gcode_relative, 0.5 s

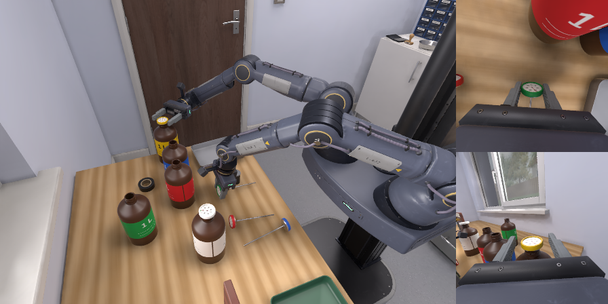R 601 -536 201, 79 61 3, 61 -79 0, 68. L 477 -247 23, 11 -14 -98, -2 -99 14, 43. Camera 714 366 764, -31 -70 -64, -91 40 0

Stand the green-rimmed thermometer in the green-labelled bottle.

T1 G91 G1 X-6.6 Y19.2 Z43.5 A-5.8 B5.9 C3.8 S108.4
T2 G91 G1 X0.0 Y0.0 Z0.0 A0.0 B0.0 C0.0 S27.3
